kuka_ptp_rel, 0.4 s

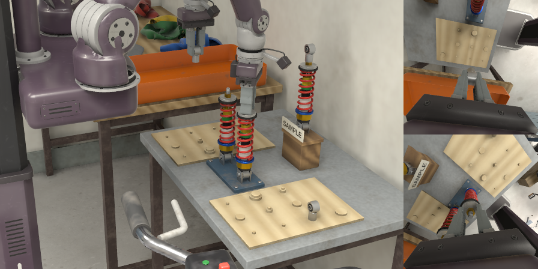R joints -18 36 28 86 1 30 -123, 455 -59 218, -1 0 -100, -63 -77 0, 27. L joints 8 20 36 91 0 34 81, 443 245 277, 0 0 -100, -100 1 0, 18. Torso joints 802. Base. Camera -260 -1369 840, 37 82 -43, 91 -40 1

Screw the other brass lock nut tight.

R: PTP_REL {A1 -0.22, A2 -0.04, A3 0.07, A4 -0.01, A5 -0.50, A6 -0.07, A7 -7.07}
R: GRIP(0.2)
L: GRIP(0.3)
